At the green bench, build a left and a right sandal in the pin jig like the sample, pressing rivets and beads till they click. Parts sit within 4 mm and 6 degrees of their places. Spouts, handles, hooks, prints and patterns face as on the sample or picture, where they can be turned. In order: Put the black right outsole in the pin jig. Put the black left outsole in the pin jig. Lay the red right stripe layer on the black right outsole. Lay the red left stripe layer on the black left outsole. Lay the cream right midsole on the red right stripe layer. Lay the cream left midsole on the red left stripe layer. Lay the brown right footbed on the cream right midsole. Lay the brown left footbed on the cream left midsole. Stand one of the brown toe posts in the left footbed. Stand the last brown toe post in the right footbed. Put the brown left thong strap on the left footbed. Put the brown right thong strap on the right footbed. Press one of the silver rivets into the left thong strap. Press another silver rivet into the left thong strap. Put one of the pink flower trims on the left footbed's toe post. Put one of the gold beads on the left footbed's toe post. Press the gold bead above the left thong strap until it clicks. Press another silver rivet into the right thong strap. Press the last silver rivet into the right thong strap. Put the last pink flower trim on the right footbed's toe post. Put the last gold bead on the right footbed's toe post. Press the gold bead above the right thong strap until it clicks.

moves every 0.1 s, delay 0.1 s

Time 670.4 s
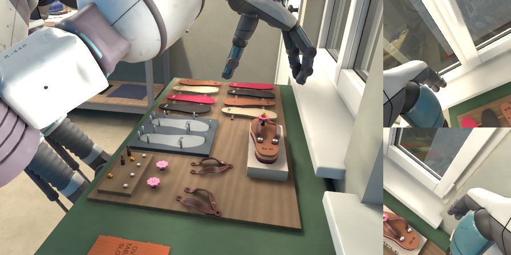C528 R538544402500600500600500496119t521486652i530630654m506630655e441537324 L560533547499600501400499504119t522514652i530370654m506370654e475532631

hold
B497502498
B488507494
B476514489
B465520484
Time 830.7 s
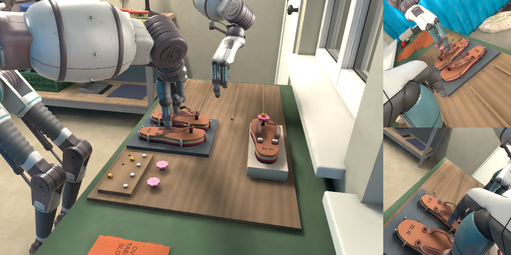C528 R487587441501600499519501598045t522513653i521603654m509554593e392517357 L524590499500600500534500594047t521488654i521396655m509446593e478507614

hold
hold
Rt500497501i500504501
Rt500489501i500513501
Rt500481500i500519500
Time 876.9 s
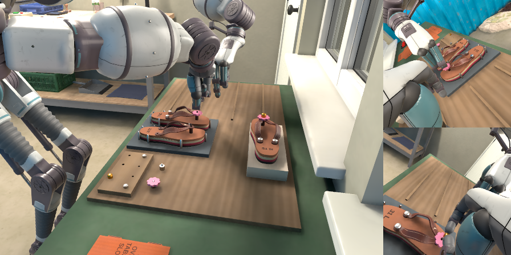C528 R506592463500600501524499597000t524544633i527569636m509556579e414523370 L524589499500600500534500594047t521488654i521396655m509446593e478507614

R499505500
R500504500
R500504500
R500503500
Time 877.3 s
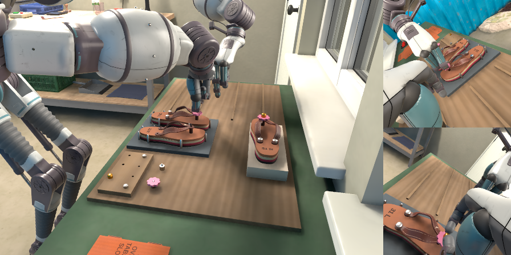C528 R506593463500600501524499597000t524544633i527569636m509556579e414524371 L524589499500600500534500594047t521488654i521396655m509446593e478507614

R500503500
hold
hold
hold
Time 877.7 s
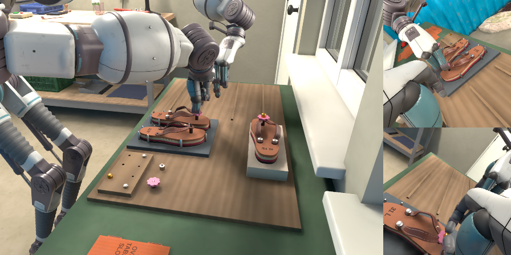C528 R505595463500600501524499597000t524544633i527569636m509556579e414525371 L524589499500600500534500594047t521488654i521396655m509446593e478507614

R500502500
R500503500
R500503500
hold
hold
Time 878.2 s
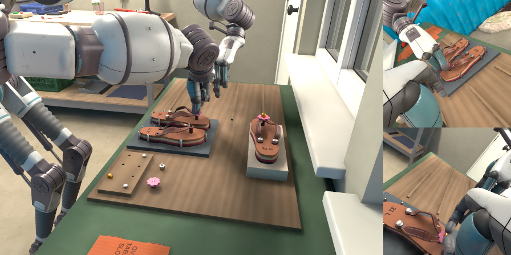C528 R505595463500600501524499597000t524544633i527569636m509556579e414525371 L524589499500600500534500594047t521488654i521396655m509446593e478507614

R500501500t502512495i502489494
Rt502511495i502490494
R500500500t501504498i501496498
Rt500499500i500501500
hold
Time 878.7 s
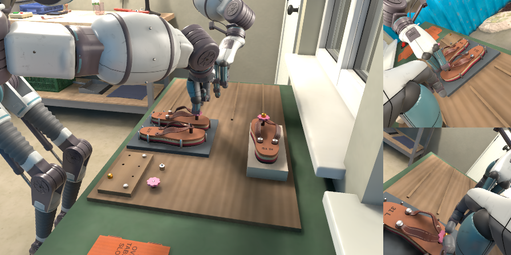C528 R505595463500600501524499597000t524544633i528569636m509556579e414525371 L524589499500600500534500594047t521488654i521396655m509446593e478507614

Rt500498500
Ri500502500
Rt500496500i499504500
Rt500496500i499507500m500499504
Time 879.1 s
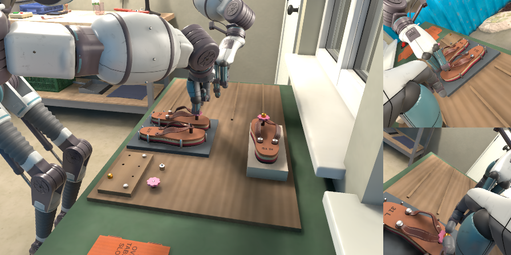C528 R505595463500600501524499597001t524542633i527570636m509556579e414525371 L524589499500600500534500594047t521488654i521396655m509446593e478507614

Rt500498500m500499508
Rm500498509
Rm500500508
R500496499m500500506
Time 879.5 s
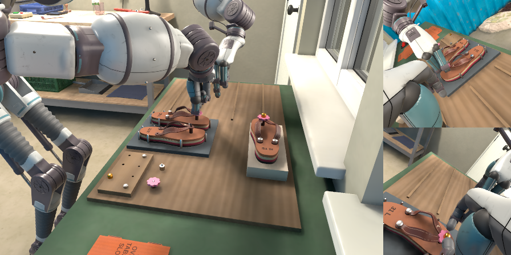C528 R505595463500600501524499597006t524539633i526577636m509554586e414525371 L524589499500600500534500594047t521488654i521396655m509446593e478507614

R499493499
R499491499
R498492499
hold
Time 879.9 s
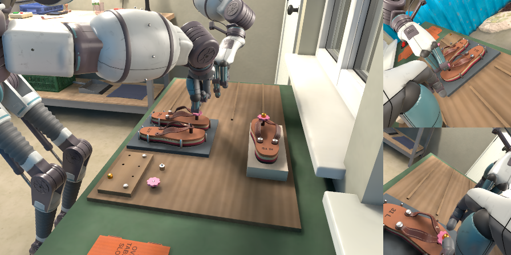C528 R505593463500600501524499597006t524539633i526577636m509554592e413524370 L524589499500600500534500594047t521488654i521396655m509446593e478507614

hold
R500500500
Rt500504500i500496500
Rt500505500i500494500
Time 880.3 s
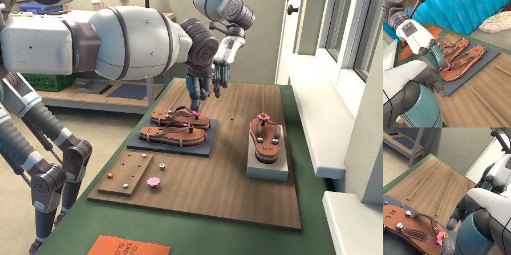C528 R505591462500600501524499597005t524540633i526577636m509554592e413523370 L524589499500600500534500594047t521488654i521396655m509446593e478507614

Ri501494500
Rt501503500i501494500
Rt501503500i501494500
Rt500503500i500494500
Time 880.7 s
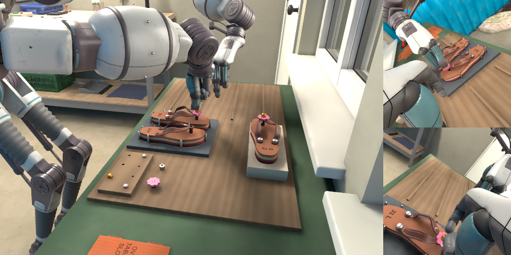C528 R505591462500600501524499597000t524544634i527570636m509554592e413523370 L524589499500600500534500594047t521488654i521396655m509446593e478507614

Rt500504500
Rt500504500
R500502500t500505499
R500506500t500502498i501497498
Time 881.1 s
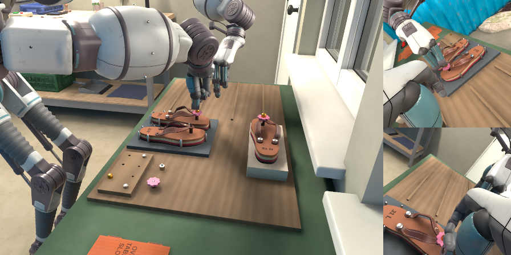C528 R505592462500600501524499597000t524549634i528566637m509554592e413523370 L524589499500600500534500594047t521488654i521396655m509446593e478507614

R500509500m500500497
R500510500m500500496
R500509500i500498499m500500496
R500512500t501508497i501494497m500500497
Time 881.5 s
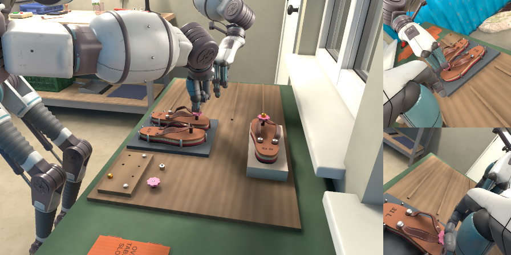C528 R505594462500600501524499597000t524548632i528564634m509554589e413525370 L524589499500600500534500594047t521488654i521396655m509446593e478507614

R500515500t502513494i502489494m500500496
R500517499t503516492i503486492m500500496e502503502
R500518499t503516493m500500496
R500518499m500500496
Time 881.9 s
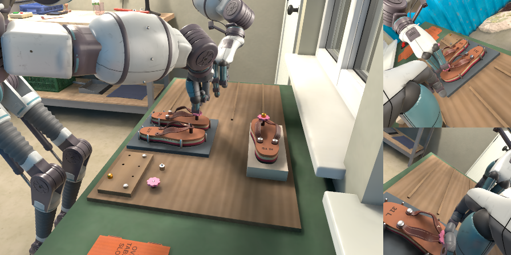C528 R505595463501600501524499597000t524548631i528563632m509554584e414524370 L523589499501600500534500594047t521488654i521396655m509446593e478507614

Rm500500496
R500518499499500501500m500501497
Rm500501498
Rm500501498
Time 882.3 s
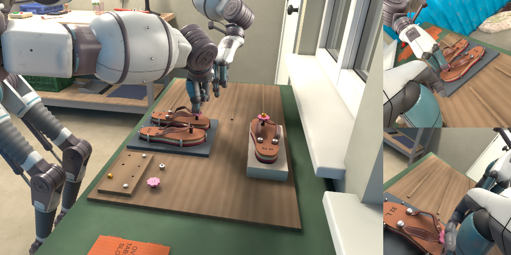C528 R505595463501600501525499597000t524549631i528563632m509555580e414524371 L523589499501600500534500594047t521488654i521396655m509446593e478507614

R500513499
R500505499
R500498499
R500491500
R500489500
